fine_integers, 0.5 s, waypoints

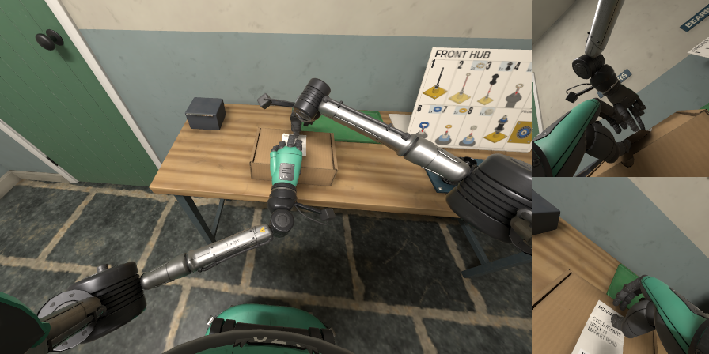R 643 -46 97, 10 0 -99, 99 -5 10, 13, tips 15 32 124, 24 61 125, 6 61 125, -10 41 66, -21 39 60. L 543 -34 111, 90 -5 -43, -43 2 -90, 17, tips 15 -28 125, 24 -60 125, 6 -60 125, -10 -41 64, -22 -40 57. Base. Head 5 45. Camera 135 6 507, 61 6 -79, 8 -100 -1
64320,-4584,9651,22287,21139,1136,1349,1480,3241,12417,2394,6063,12522,615,6118,12533,-960,4054,6612,-2143,3894,5958,54309,-3429,11134,-14943,15780,-9947,1730,1484,-2817,12457,2359,-6047,12515,649,-6046,12488,-980,-4070,6441,-2188,-3961,5747,0,0,0,787,7809

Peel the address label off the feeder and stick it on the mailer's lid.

64336,-4666,9309,22286,21113,1108,1320,1580,3331,12515,2329,6096,12503,613,6135,12541,-961,4057,6620,-2124,3894,5965,53788,-3437,11263,-14940,15793,-9951,1295,1495,-3339,12482,2358,-6055,12515,652,-6120,12562,-980,-4070,6641,-2088,-3961,5947,-7,-3,3,792,7798
